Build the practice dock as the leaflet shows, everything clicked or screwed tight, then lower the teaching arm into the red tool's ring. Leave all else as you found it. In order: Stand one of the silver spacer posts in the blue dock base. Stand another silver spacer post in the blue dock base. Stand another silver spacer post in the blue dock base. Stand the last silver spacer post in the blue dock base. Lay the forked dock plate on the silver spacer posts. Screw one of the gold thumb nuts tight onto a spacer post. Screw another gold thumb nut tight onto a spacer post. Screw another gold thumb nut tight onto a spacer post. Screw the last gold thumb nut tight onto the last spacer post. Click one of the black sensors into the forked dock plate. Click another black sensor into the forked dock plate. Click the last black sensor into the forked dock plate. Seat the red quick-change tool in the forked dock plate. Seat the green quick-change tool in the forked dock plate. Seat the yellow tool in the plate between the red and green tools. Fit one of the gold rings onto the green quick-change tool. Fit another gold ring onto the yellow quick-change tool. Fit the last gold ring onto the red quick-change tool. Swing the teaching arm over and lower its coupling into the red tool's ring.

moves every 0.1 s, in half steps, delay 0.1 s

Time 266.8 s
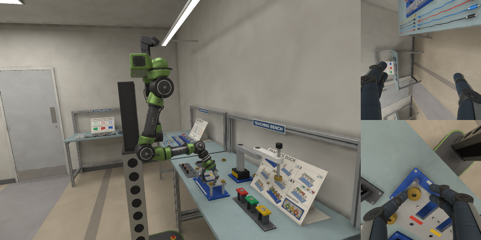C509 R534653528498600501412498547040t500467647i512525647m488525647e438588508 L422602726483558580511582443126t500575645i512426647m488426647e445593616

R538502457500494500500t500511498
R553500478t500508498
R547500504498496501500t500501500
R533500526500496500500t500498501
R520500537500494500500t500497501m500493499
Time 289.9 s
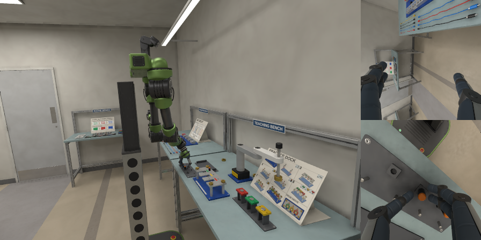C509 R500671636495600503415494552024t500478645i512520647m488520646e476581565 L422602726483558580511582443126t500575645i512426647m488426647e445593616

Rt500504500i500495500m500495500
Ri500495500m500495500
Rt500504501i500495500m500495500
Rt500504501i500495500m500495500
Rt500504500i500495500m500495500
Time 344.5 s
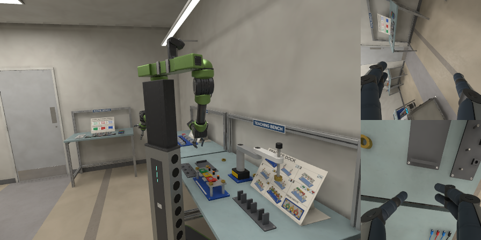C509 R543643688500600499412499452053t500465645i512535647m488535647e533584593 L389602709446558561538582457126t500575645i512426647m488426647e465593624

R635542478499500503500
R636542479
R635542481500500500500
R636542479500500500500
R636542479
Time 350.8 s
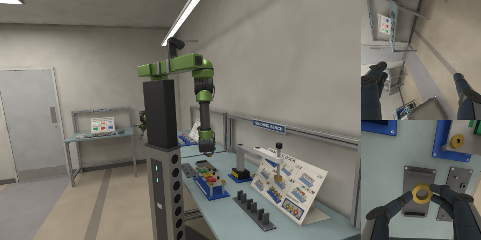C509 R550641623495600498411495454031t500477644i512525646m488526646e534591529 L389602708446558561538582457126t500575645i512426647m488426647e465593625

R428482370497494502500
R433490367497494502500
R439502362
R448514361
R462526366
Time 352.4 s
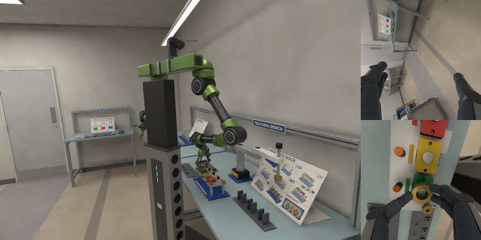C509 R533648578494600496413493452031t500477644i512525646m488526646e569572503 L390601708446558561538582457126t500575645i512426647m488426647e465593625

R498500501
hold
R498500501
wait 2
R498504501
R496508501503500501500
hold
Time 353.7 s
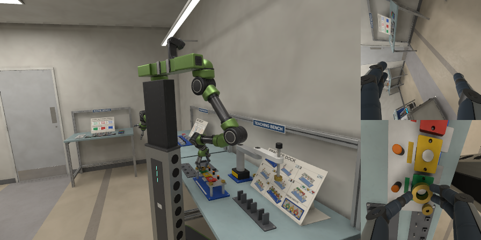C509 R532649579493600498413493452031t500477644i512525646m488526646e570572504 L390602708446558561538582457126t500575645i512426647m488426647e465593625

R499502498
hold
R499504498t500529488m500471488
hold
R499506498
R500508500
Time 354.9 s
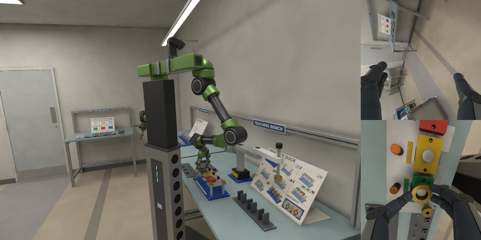C509 R532650578494600498413493452031t500476644i512524646m488525646e571572505 L389602708446558561538582457126t500575645i512426647m488426647e465593625

R499520498
R499524498
Rt500532485i500474491m500474491
R500520500500500500500
R500510500
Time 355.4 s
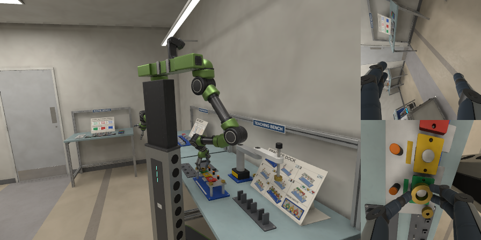C509 R532651578494600498413494452031t500476644i512524646m488525646e571572505 L389602708446558561538582457126t500575645i512426647m488426647e465593624

R500500500
R499494498
R499492498
hold
hold
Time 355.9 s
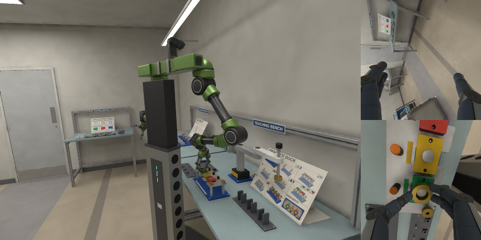C509 R532650578494600498413493452031t500477644i512525646m488526646e571572505 L390602708446558561538582457126t500575645i512426647m488426647e465593625

hold
hold
R500502500
R500506500
hold
hold
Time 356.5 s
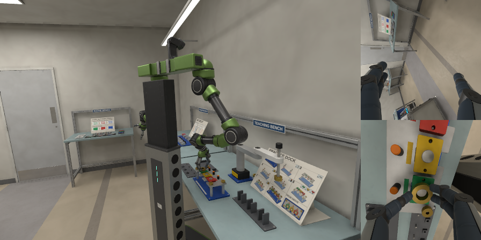C509 R532651578494600498413493452031t500477644i512525646m488526646e571572505 L390601708446558561538582457126t500575645i512426647m488426647e465593625

hold
Rt500516494i500486496m500486496
Rt500501500i500499500m500499500
Rt500499500i500501500m500501500
Rt500498500i500503500m500503500
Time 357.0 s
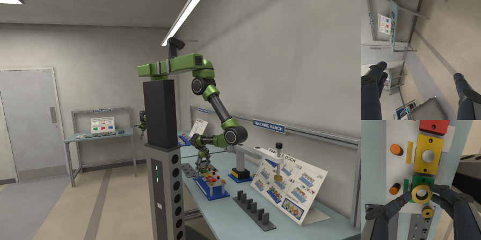C509 R532651578493600498413493452035t500474644i512526647m488527647e571572505 L389602708446558561538582457126t500575645i512426647m488426647e465593625

Rt500497500i500504500m500504500
Rt500492500i500509500m500508500
Rt500491501
hold
Ri500502500m500502500
hold
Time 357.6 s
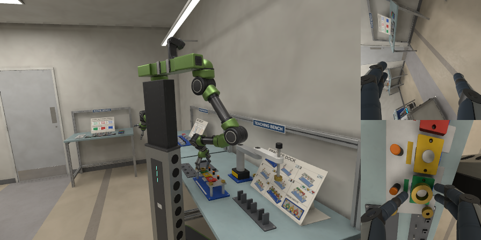C509 R532651578494600498413493452053t500464645i512535647m488535646e571572505 L390601708446558561538582457126t500575645i512426647m488426647e465593625

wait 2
R501484502
R502458506
R507436522500502500500
R517430546502506499500
R533438569501512497500
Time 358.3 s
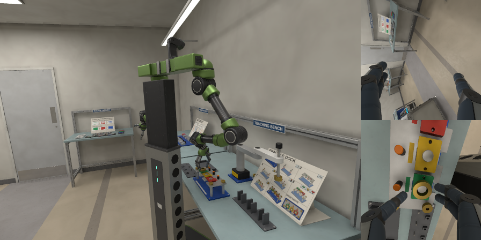C509 R533644580493600498412493452053t500464645i512535647m488535646e566572502 L390601708446558561538582457126t500575645i512426647m488426647e465593625

R549454585502518496500
R568476592501524494500
R588500590501528494500
R605524579500532493500
R617544565500534493500
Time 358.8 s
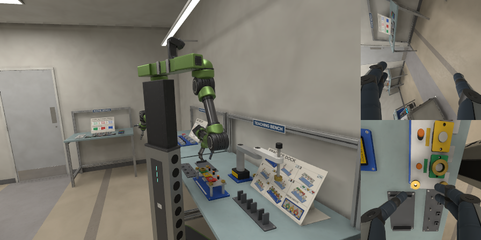C509 R545638597495600499406495465053t500464645i512535647m488535646e537582507 L389602708446558561538582457126t500575645i512426647m488426647e465593625

R620564548500534493500
R618580531501530494500
R603598516501524494500
R581616505501518494500
R553606500
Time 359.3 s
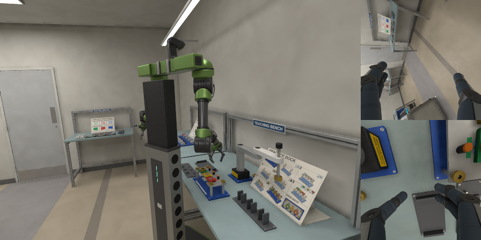C509 R568652605498600499401498485053t500464645i512535647m488535646e524588522 L389602708446558561538582457126t500575645i512426647m488426647e465593625

R527572496501506497500
hold
R501512497
hold
hold
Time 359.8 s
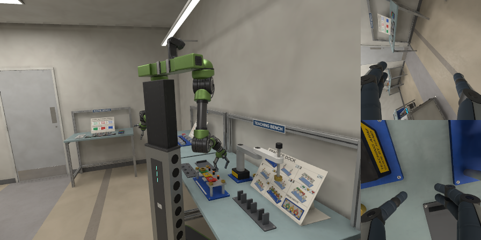C509 R573664605500600499401499489053t500464645i512535647m488535646e524589525 L389602708446558561538582457126t500575645i512426647m488426647e465593625

R499500498
R500490500e499488498 L501488497e500490500
R500472500e500472500 L501472497e500472500
R500454500e500456500 L499454498e500456500
R499446498e500446500 L499448498e500446500
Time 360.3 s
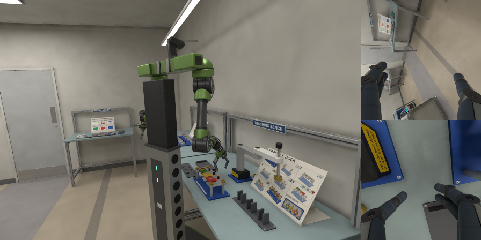C509 R573661605500600499401500489053t500464645i512535647m488535646e524586525 L390599708446558561538582457126t500575645i512426647m488426647e465590625

R499452498e500450500 L499452498e500450500
R499468498e500466500 L500468500e502466499
hold
hold
hold
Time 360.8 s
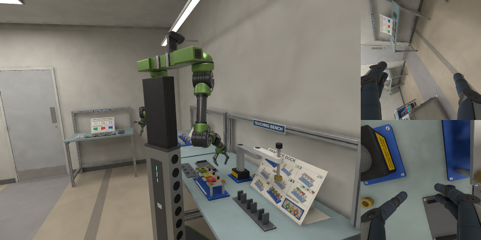C509 R573654605500600499401500489053t500464645i512535647m488535646e524579525 L389592708446558561538582457126t500575645i512426647m488426647e465583624

R518470519500496500500
R537444543501492502500
R562436569501492502500
R582450584
R599480585498500501500
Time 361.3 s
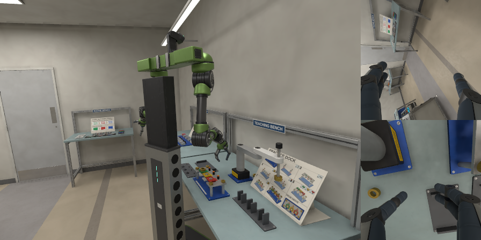C509 R580646613499600500401499485053t500464645i512535647m488535646e526582534 L389592708446558561538582457126t500575645i512426647m488426647e465583625

R612504578499506503500
R622522562499514503500 L501498497
R628532546501518502500
R632538530500520500500 L499498496
R631542517500520500500
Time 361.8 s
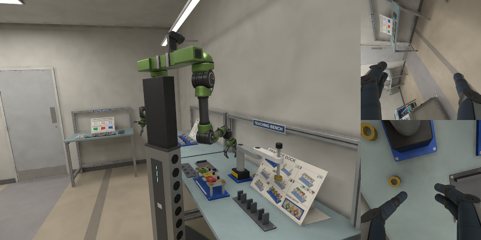C509 R604650626497600499400496493053t500464645i512535647m488535646e537584556 L390592708446558561538582457126t500575645i512426647m488426647e465583625

R618550509500518500500
R597556504
R563560500500508500500
R533556499
R511540498
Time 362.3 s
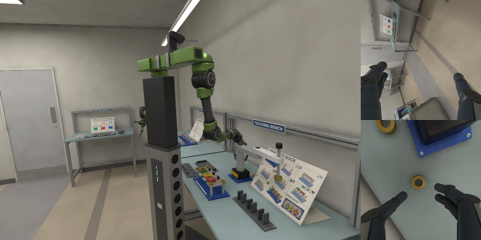C509 R623661627495600499400495502053t500464645i512535647m488535646e550581568 L390592708446558561538582457126t500575645i512426647m488426647e465583625

hold
hold
hold
hold
R499520498502500499500
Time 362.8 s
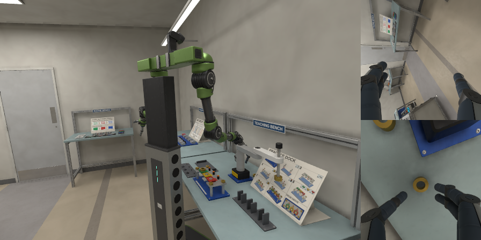C509 R623664627496600499400496502053t500464645i512535647m488535646e550581569 L389592708446558561538582457126t500575645i512426647m488426647e465583625

R498542497
R497560495
R497562495502500499500
R497546495
hold
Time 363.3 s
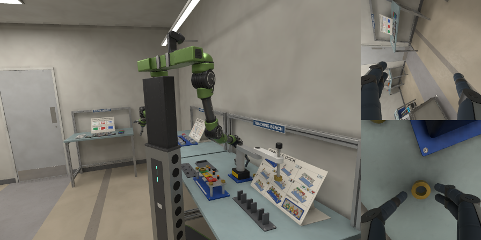C509 R622674627496600500400496502053t500464645i512535647m488535646e553580571 L390592708446558561538582457126t500575645i512426647m488426647e465583625

R499508498
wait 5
R501498497
hold
hold
hold
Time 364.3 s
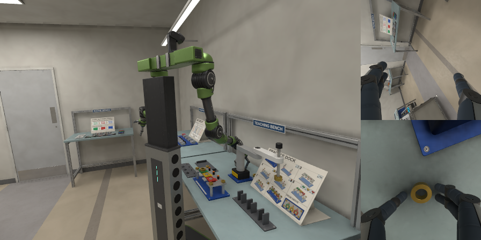C509 R623675627497600500400497502053t500464645i512535647m488535646e553580571 L390592708446558561538582457126t500575645i512426647m488426647e465583625

Rt500504500i500496500m500496500
R498498497t500512500i500488500m500488500
Ri500488500m500488500
Ri500493500m500492500
Rt500507498i500494498m500494498
Rt500520492i500485495m500485495
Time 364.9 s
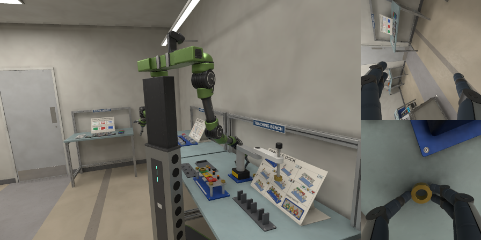C509 R622675627497600500400497502035t500474645i512525647m488526647e553580571 L390592708446558561538582457126t500575645i512426647m488426647e465583625

Rt500531485i500476491m500476491
Rt500531484i500475490m500475490
Rt500531486i500473490m500473490
R499496498t500530486
R499486498
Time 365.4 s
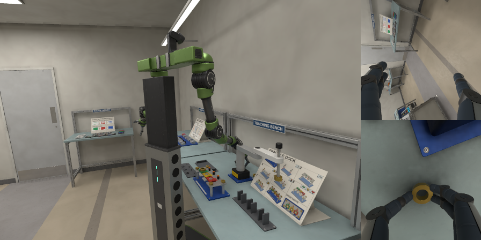C509 R622675627497600500400497502031t500477643i512525646m488526646e553580571 L390592708446558561538582457126t500575645i512426647m488426647e465583625

R499474498
R499466498
R499462498
R499472498
hold
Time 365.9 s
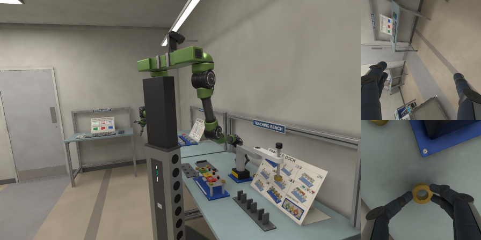C509 R622670627497600500400497502031t500477643i512525646m488526646e551581569 L390592708446558561538582457126t500575645i512426647m488426647e465583625

hold
hold
hold
R457486493500512500500
R413472487500522500500
R375460477500530500500
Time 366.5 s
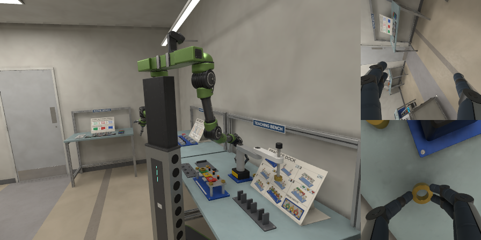C509 R620668627496600500400496505031t500477643i512525646m488526646e550581568 L390592708445558561538582457126t500575645i512426647m488426647e465583625

R362452468500530500500
R362448458501528502500
R365446452499524503500
R369444444499520503500
R374444436499516503500t500529487i500472489m500472489
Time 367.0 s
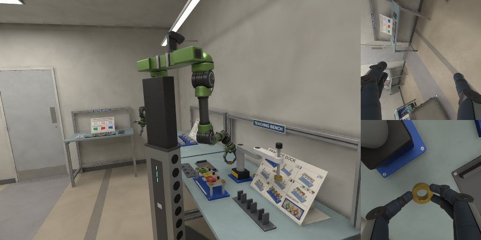C509 R591657619497600502403497525031t500477643i512525646m488526646e533584549 L389592708446558561538582457126t500575645i512426647m488426647e465583624

R376444429499512503500
R379444423499510503500
R384444415
R386446408501502504500
R392450402501496504500
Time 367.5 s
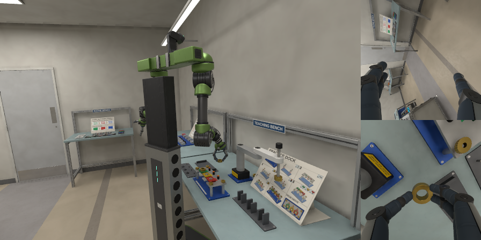C509 R567646604497600502405496531031t500477643i512525646m488525646e527580527 L389592708446558561538582457126t500575645i512426647m488426647e465583625

R397454396501492504500
R403460390499488503500
R408466384499484503500
R421474385499480503500
R433484388499478503500
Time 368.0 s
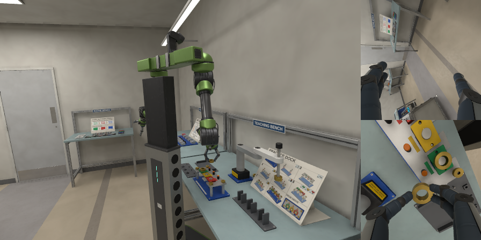C509 R547638583495600502403495523031t500477643i512525646m488525646e538569501 L389592708446558561538582457126t500575645i512426647m488426647e465583624

R448494402499478503500
R461502415499478503500
R471510430499480503500
R479516441499482503500
R483526451499484503500
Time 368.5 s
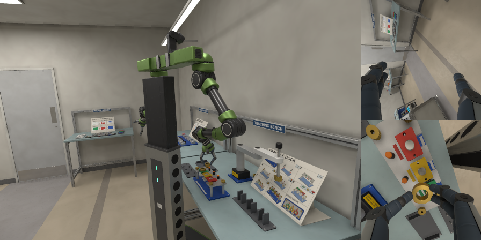C509 R539638567494600502401494509031t500477643i512525646m488525646e572558499 L390592708445558561538582457126t500575645i512426647m488426647e465583624

R488534457498486501500
R493546468498490501500
R497552478
R497542488
R495524493500498500500
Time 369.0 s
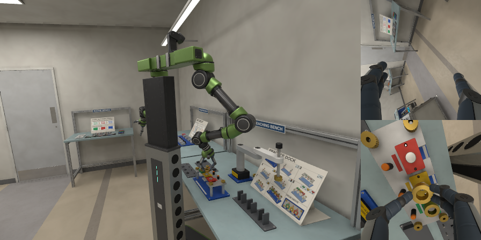C509 R537647561493600501400493503031t500477643i512525646m488525646e589557515 L390592708445558561538582457126t500575645i512426647m488426647e465583625

hold
R499502498
hold
hold
R497504502497500499500
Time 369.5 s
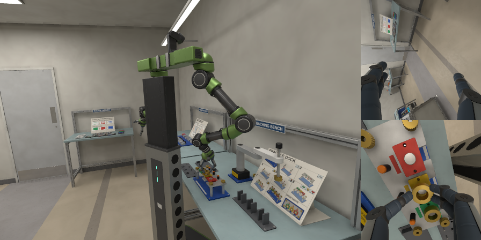C509 R537648560493600501400493502031t500477643i512525646m488525646e589557516 L390592708446558561538582457126t500575645i512426647m488426647e465583625

R494508502496500498500
R494508502t500528488
hold
hold
hold
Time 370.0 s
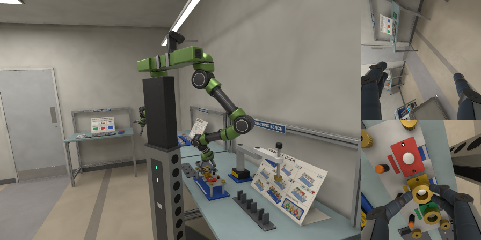C509 R537649561494600499400494502031t500477644i512524646m488525646e587559515 L390592708446558561538582457126t500575645i512426647m488426647e465583625

R500502500499500498500
R500504500
R499508498
R497508499
R497508499
hold
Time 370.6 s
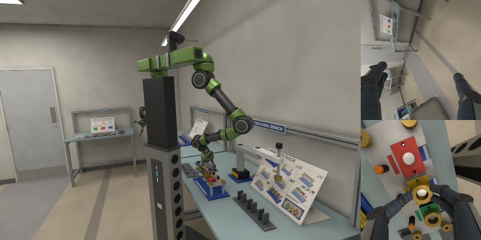C509 R537650561495600499400495502031t500476644i512524646m488525646e586560516 L390592708446558561538582457126t500575645i512426647m488426647e465583625

hold
hold
R500508500
R500514500
R500518500
R500522500
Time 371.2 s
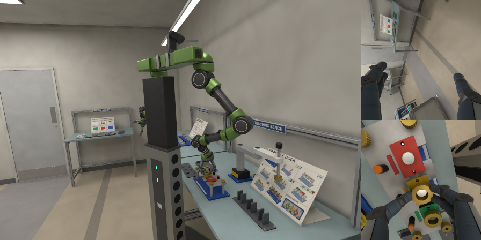C509 R537651561495600499400495502031t500476644i512524646m488525646e586560516 L389592708446558561538582457126t500575645i512426647m488426647e465583624

R500522500t500531485i500474490m500474490
R500518500
R500508500
R500498500
R500494500
R500492500499500498500
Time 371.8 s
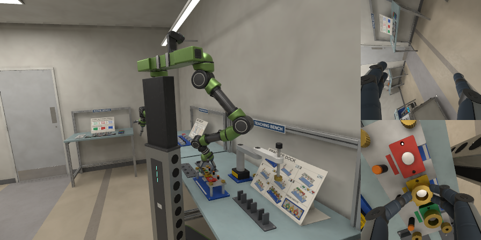C509 R537651561495600499400495502031t500476643i512524646m488525645e586560516 L390592708446558561538582457126t500575645i512426647m488426647e465583625

R500492500
hold
hold
hold
hold
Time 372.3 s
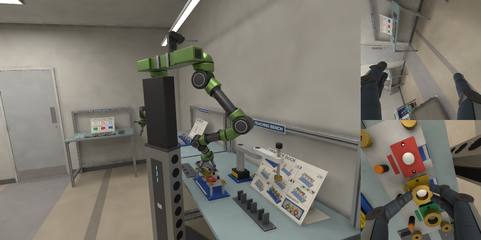C509 R537650561495600498400495502031t500477643i512524646m488525646e586560515 L389592708446558561538582457126t500575645i512426647m488426647e465583625

R500502500
R500506500
hold
hold
hold
R500502500t500524491i500480494m500480494
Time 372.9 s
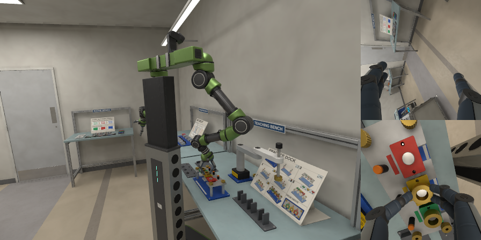C509 R537651561495600499400495502031t500477643i512524646m488525646e586560516 L389592708446558561538582457126t500575645i512426647m488426647e465583625

Rt500508498i500493499m500493499
Rt500499500i500501500m500501500
Rt500498500i500502500m500502500
Rt500497500i500503500m500503500
Rt500497500i500503500m500504500
Rt500492501i500508500m500507500
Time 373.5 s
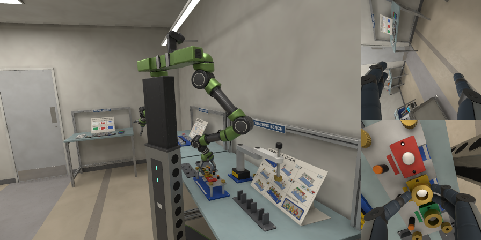C509 R537651561495600499400495502038t500473644i512528646m488528646e586560516 L390592708446558561538582457126t500575645i512426647m488426647e465583625

hold
Rt500494501
Ri500502500m500502501
Rt500498501
R499498498
R499492498
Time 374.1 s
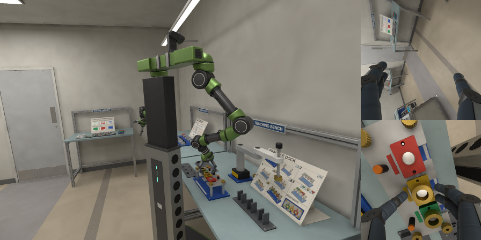C509 R537651561495600499400495502053t500465645i512535646m488535647e586560516 L390592708446558561538582457126t500575645i512426647m488426647e465583625

R498468501
R499442506
R502426518500502500500
R507428532500504500500
R510438546500508500500
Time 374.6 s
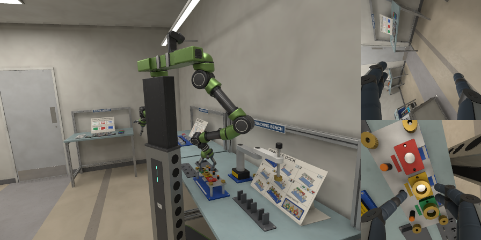C509 R537643562495600498400495502054t500464646i512535646m488535647e582558508 L390592708445558561538582457126t500575645i512426647m488426647e465583625

R514448559500508500500
R518454575502512499500
R526456591502514499500
R537460610502518499500
R547464625501520497500
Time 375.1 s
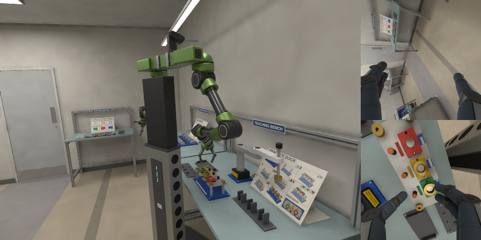C509 R540632576494600499401494510054t500464646i512535646m488535647e550565498 L389592708446558561538582457126t500575645i512426647m488426647e465583624

R556470631501524497500
R564474633501528497500
R573482632502530499500
R580488627499534498500
R590496620501538497500
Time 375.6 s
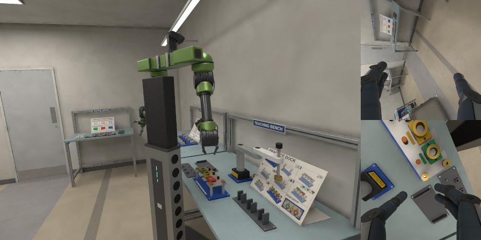C509 R552627602495600500404495527054t500464646i512535646m488535647e532579524 L389592708446558561538582457126t500575645i512426647m488426647e465583625

R597502610501544497500
R610510594503550498500
R622516579503554498500
R632524555503560498500
R638530532502564496500
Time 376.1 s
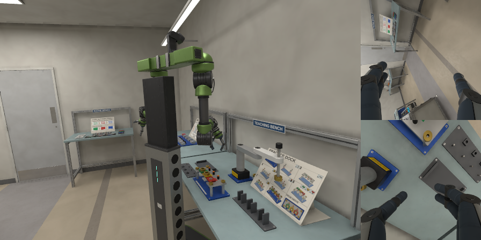C509 R573629622495600502417495556054t500464646i512535646m488535647e534584552 L389592708446558561538582457126t500575645i512426647m488426647e465583625

R640536503504570495500
R638540483504572495500
R637542462504574495500
R631542447504576495500
R623542435505576494500
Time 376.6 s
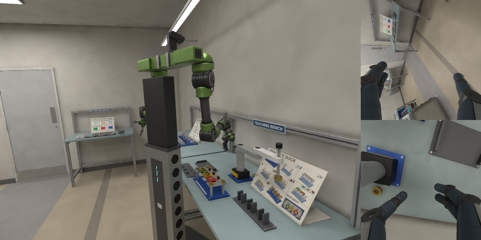C509 R601636622499600505453495588054t500464646i512535646m488535647e544583565 L390592708446558561538582457126t500575645i512426647m488426647e465583625

R617542427507576495500
R611542424505576497500
R604542422505576497500
R593540419503576498500
R584540421503576498500
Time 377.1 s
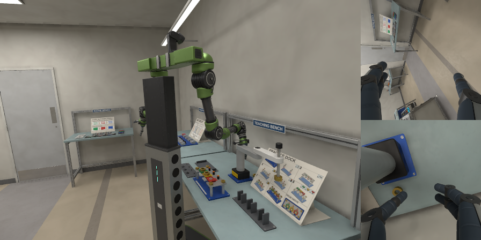C509 R624645608505600508504491600054t500464646i512535646m488535647e556580568 L390592708446558561538582457126t500575645i512426647m488426647e465583625

R571542423501576502500
R558546426499576503500
R539554430496572508500
R520562438493564512500
R506564455493546512500
